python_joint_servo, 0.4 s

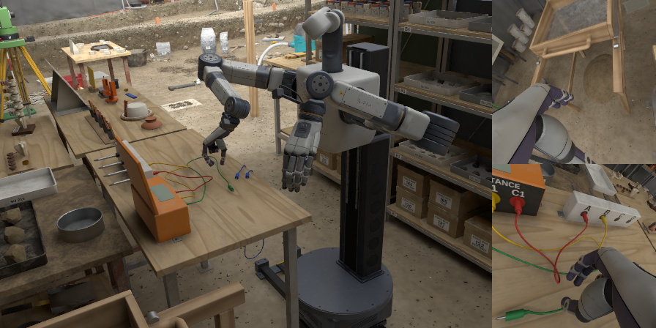R joints 107 39 -110 128 68 -93 131, 461 -155 887, -2 10 -99, 76 -65 -8, 25, tips 15 27 125, 24 67 125, 6 67 125, -10 40 66, -21 40 59. L joints 118 77 -90 109 81 -99 63, 482 414 1074, -8 -14 -99, -83 -53 15, 96, tips 15 12 123, 21 -106 124, 4 -106 125, -13 -107 122, -28 -104 102. Torso joints 597. Base. Camera 1072 1315 1600, -41 -81 -42, -88 47 -7
right.servo_j([1.869, 0.684, -1.924, 2.239, 1.179, -1.616, 2.287])
right.gripper.move(0.025)
right.move_thumb(0.015, 0.027, 0.125)
right.move_index(0.024, 0.067, 0.125)
right.move_middle(0.006, 0.067, 0.125)
right.move_ring(-0.010, 0.040, 0.066)
right.move_little(-0.021, 0.040, 0.059)
left.servo_j([2.066, 1.337, -1.563, 1.899, 1.412, -1.719, 1.096])
left.gripper.move(0.096)
left.move_thumb(0.015, 0.012, 0.123)
left.move_index(0.021, -0.106, 0.124)
left.move_middle(0.004, -0.106, 0.125)
left.move_ring(-0.013, -0.107, 0.122)
left.move_little(-0.028, -0.104, 0.102)
torso.move(0.597)
base.move(0.000, 0.000, 0.000)

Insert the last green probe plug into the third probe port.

right.servo_j([1.838, 0.604, -1.982, 2.318, 0.976, -1.475, 2.141])
right.move_thumb(0.015, 0.026, 0.125)
